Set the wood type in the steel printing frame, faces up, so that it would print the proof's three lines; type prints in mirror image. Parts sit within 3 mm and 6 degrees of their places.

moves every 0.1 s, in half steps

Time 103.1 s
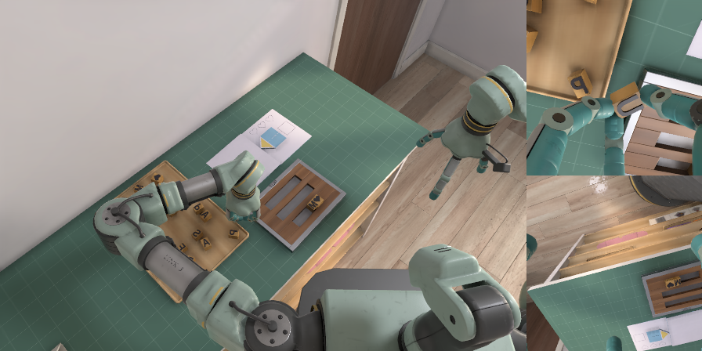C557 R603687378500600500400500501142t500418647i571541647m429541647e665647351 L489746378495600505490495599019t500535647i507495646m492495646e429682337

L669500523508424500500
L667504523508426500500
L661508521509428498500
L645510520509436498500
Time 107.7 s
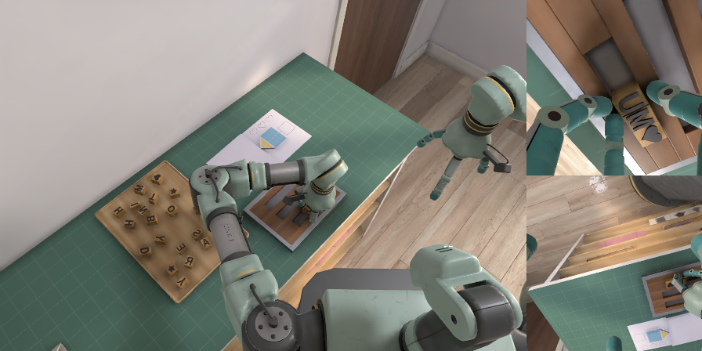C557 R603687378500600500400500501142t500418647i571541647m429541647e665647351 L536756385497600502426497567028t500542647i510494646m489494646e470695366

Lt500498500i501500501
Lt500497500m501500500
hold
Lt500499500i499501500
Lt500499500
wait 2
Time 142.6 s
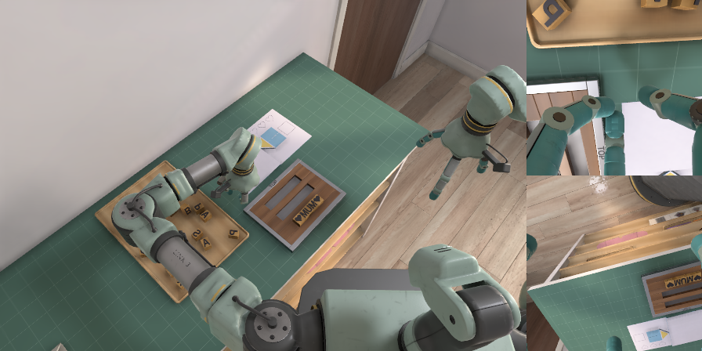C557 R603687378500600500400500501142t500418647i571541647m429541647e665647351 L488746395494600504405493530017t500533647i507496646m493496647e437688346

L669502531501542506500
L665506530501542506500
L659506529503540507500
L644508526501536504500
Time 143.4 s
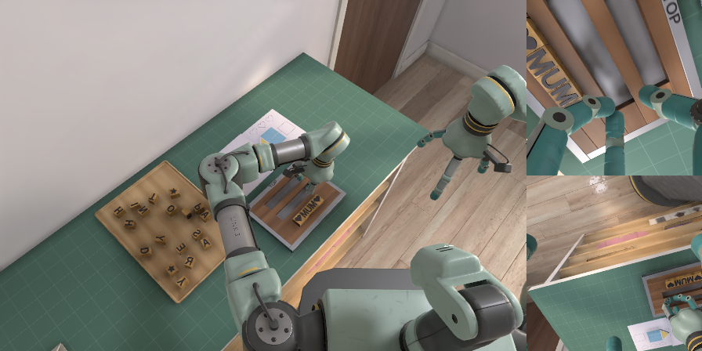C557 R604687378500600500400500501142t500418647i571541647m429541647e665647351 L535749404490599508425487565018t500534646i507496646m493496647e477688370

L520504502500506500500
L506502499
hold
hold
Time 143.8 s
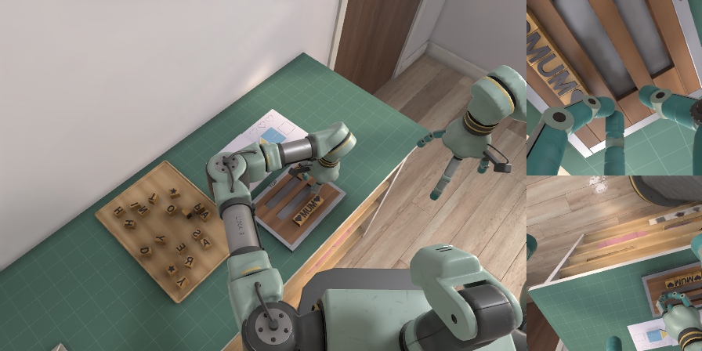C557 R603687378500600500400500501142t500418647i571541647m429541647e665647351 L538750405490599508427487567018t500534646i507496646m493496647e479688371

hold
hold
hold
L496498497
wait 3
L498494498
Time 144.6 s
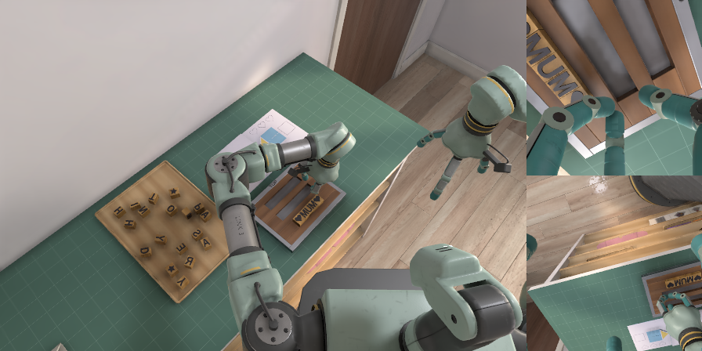C557 R603687378500600500400500501142t500418647i571541647m429541647e665647351 L538750405491599508427488567018t500534646i507496646m493496647e479688371

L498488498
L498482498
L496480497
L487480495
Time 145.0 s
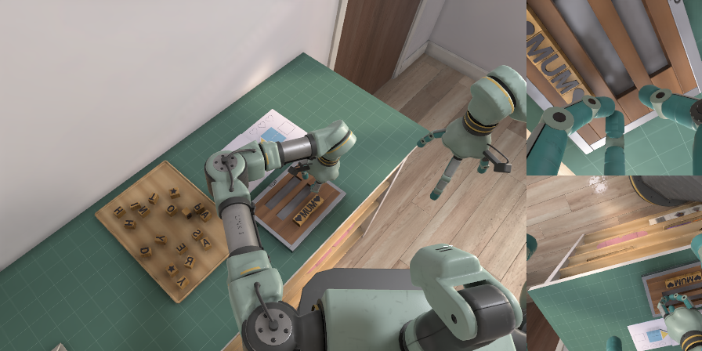C557 R603687378500600500400500501142t500418647i571541647m429541647e665647351 L537748405491599508427488567018t500534646i507496646m493496647e479687371

L471482492
L442486486498502498500
L415490478
L384494470497502495500
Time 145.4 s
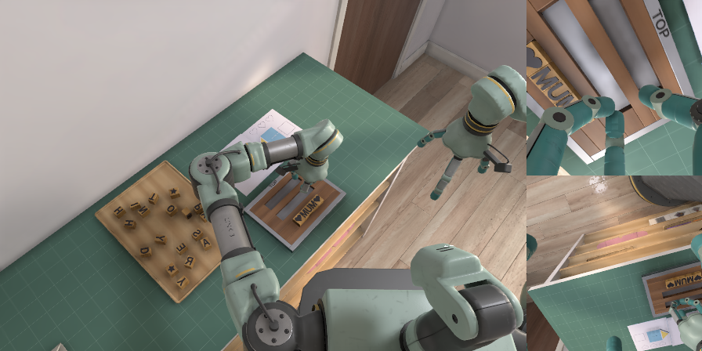C557 R604687378500600500400500501142t500418647i571541647m429541647e665647351 L527746403492599508427489568018t500534646i507496646m493496647e471686368

L365496464497502495500
L351498461495502495500
L347498460495504497500
L347498460495504497500
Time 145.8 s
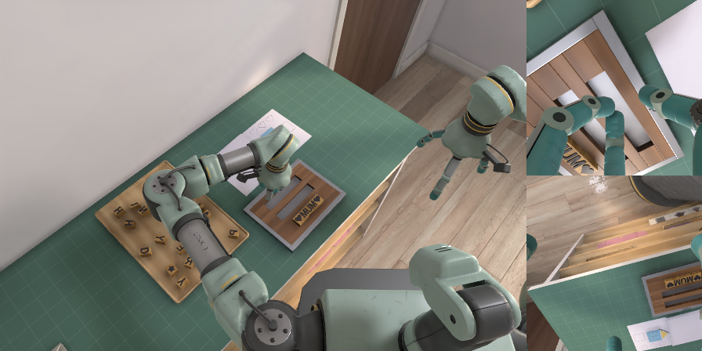C557 R603687378500600500400500501142t500418647i571541647m429541647e665647351 L502746396495600505428492569018t500534646i507496646m493496647e449685356

L347498460495504497500
L349498460
L349498460496502497500
L353498461496502497500
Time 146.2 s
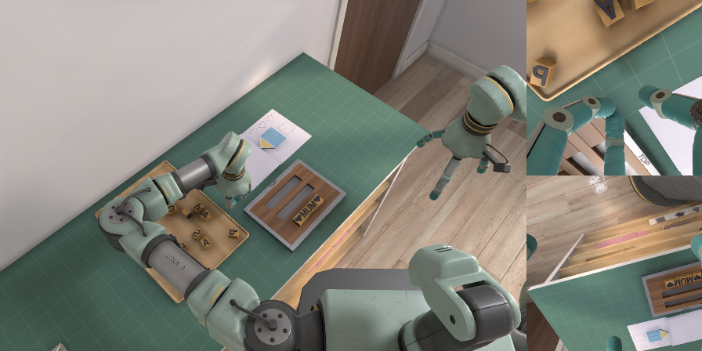C557 R603687378500600500400500501142t500418647i571541647m429541647e665647351 L476746389497600503429496570018t500534646i507496646m493496647e431683339

L357498462495502495500
L370498467
L388498470496502497500
L415498476
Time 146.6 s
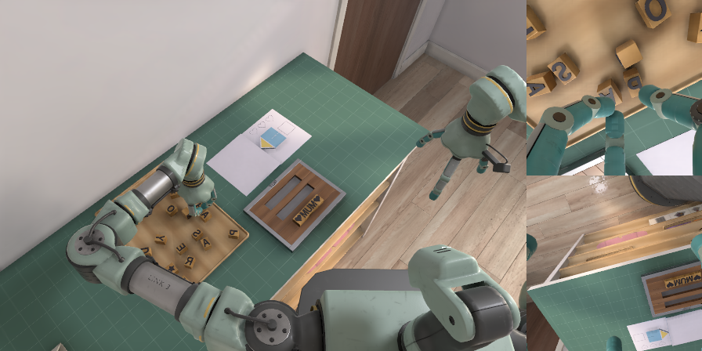C557 R603687378500600500400500501142t500418647i571541647m429541647e665647351 L454746384500600501430499571018t500534646i507496646m493496647e421681323

L438498483498502500500
L464498488
L481498494
hold
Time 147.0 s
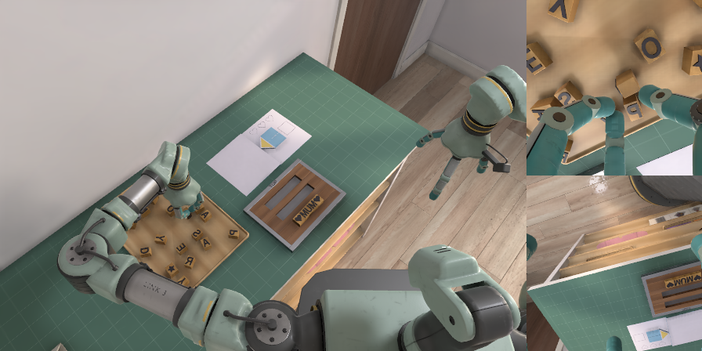C557 R603687378500600500400500501142t500418647i571541647m429541647e665647351 L447746382500600500431500572018t500534646i507496646m493496647e418680317

L498496498500500500500
hold
hold
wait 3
L504496499
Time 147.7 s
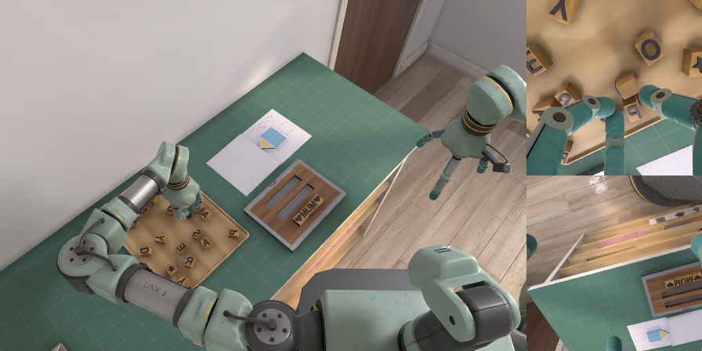C557 R603687378500600500400500501142t500418647i571541647m429541647e665647351 L447746382500600500431500572018t500534646i507496646m493496647e418680317

L507496497
hold
hold
hold
L502500498
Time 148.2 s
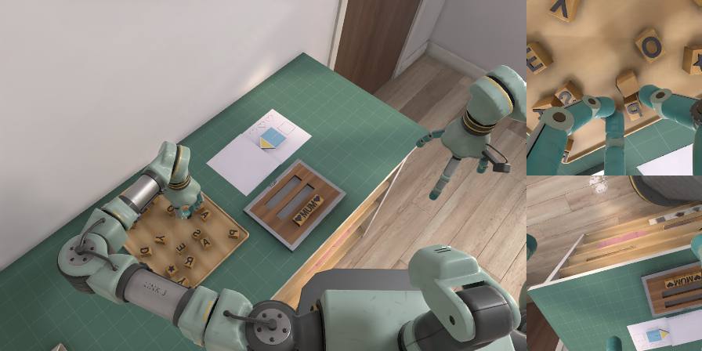C557 R603687378500600500400500501142t500418647i571541647m429541647e665647351 L447746382500600500431500572018t500534646i507496646m493496647e418680317

L502504500
L502510500
L502514502500498500500
L504516501
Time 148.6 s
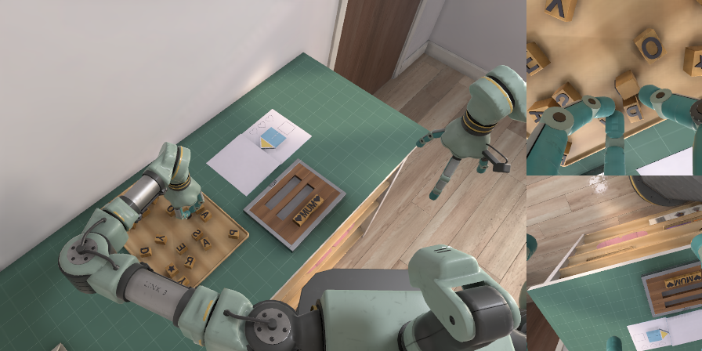C557 R603687378500600500400500501142t500418647i571541647m429541647e665647351 L447748382500600500430500572018t500534646i507496646m493496647e418681318

L504512501
L502506500
L502504500
L502510498
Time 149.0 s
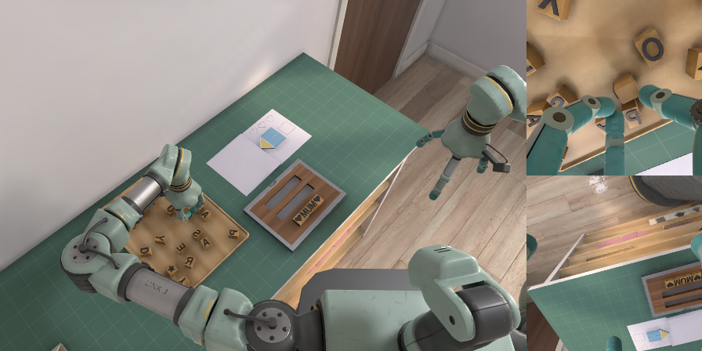C557 R603687378500600500400500501142t500418647i571541647m429541647e665647351 L447750383500600500430500571018t500534646i507496646m493496647e419682318

L503520496
L503526496
L500524498
L502520498
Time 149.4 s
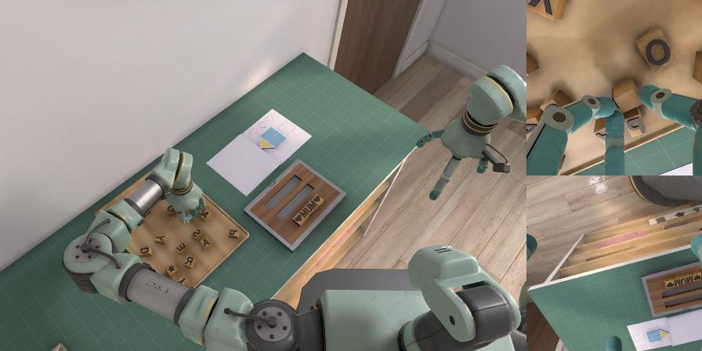C557 R603687378500600500400500501142t500418647i571541647m429541647e665647351 L447754383500600500430500571018t500534646i507496646m493496647e419684319

L500514498
L502508498
Lt500499500
Lt500498500m501500500
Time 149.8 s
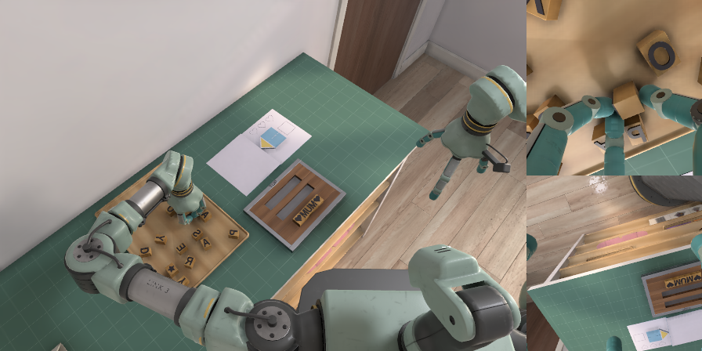C557 R603687378500600500400500501142t500418647i571541647m429541647e665647351 L447757383500600500430500571018t500534647i507496646m493496647e419684319

Lt500497500
Lt500497499
hold
Lt500492499i499501500m501501499
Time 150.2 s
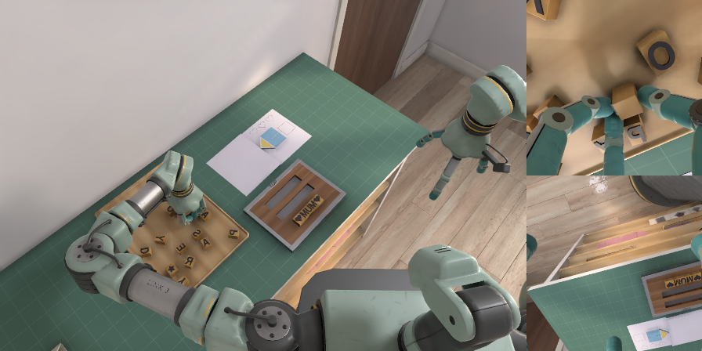C557 R603687378500600500400500501142t500418647i571541647m429541647e665647351 L447757383500600500430500571017t500532646i508495647m493495647e419684319

Li498501500
Lt500494500i498502500m502502498
Lt500493500i497503500m502504498
Lt500493499i497505498m502505497
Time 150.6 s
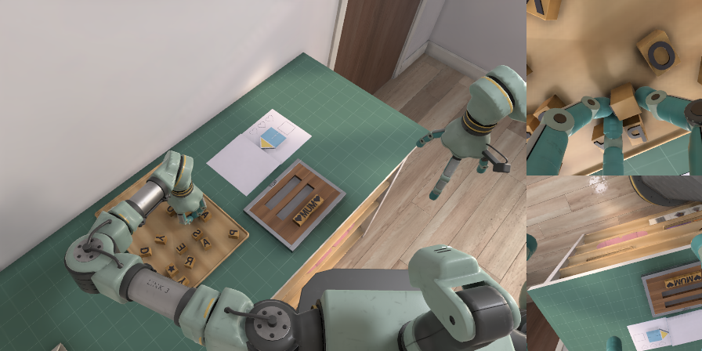C557 R603687378500600500400500501142t500418647i571541647m429541647e665647351 L447757383500600500430500571016t500530647i507495648m493495647e419684319

Lt500491498i497506497m503506497
hold
hold
hold
hold
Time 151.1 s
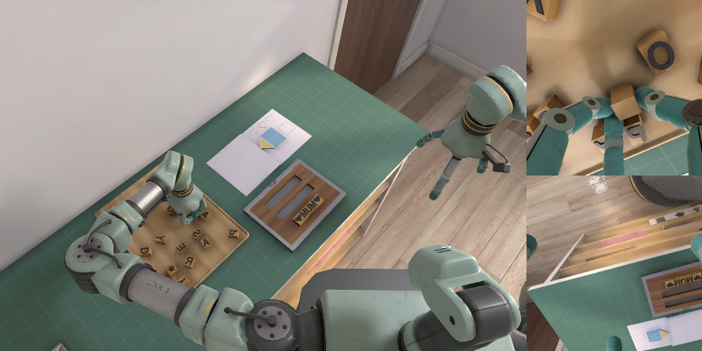C557 R603687378500600500400500501142t500418647i571541647m429541647e665647351 L447756383500600500430500571015t500530648i507495647m492495646e419684319

L503492496500498500500
L500488498
L500484498
L500484498
